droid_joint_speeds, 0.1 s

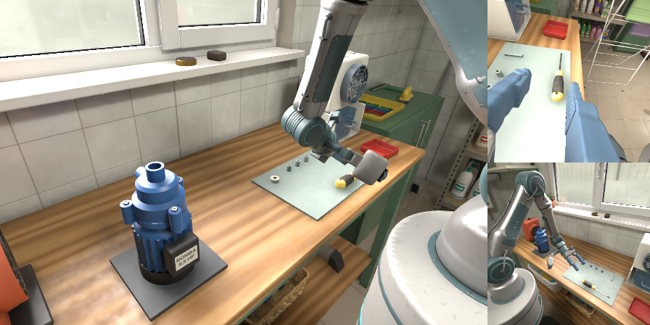R joints -22 36 132 -77 55 -8, 448 -42 142, 24 -77 -59, -97 -24 -8, 56. Torso joints 271. Base. Camera -127 487 539, 81 -31 -50, -35 -94 3

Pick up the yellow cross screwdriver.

[0.09, 0.51, 0.00, -0.66, 0.06, 0.47, 0.38, 0.000, 0.000, 0.000, 0.00]
